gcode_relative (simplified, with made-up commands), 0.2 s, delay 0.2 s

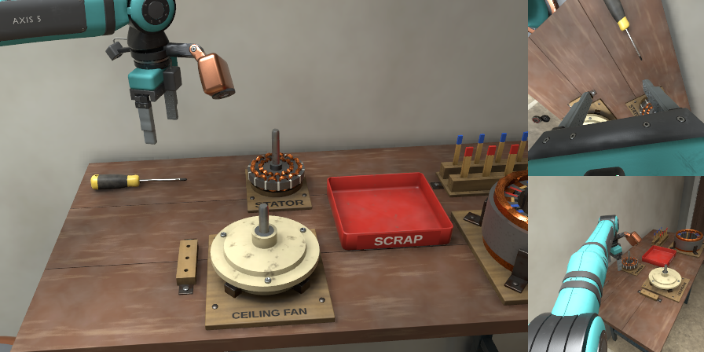R 377 413 183, 0 0 -100, -5 100 0, 91. Camera 841 -394 639, -26 80 -53, 95 30 -3

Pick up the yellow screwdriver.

G91 G1 X-11.9 Y-26.6 Z-0.2 A-1.1 B-2.3 C21.8 S46.2
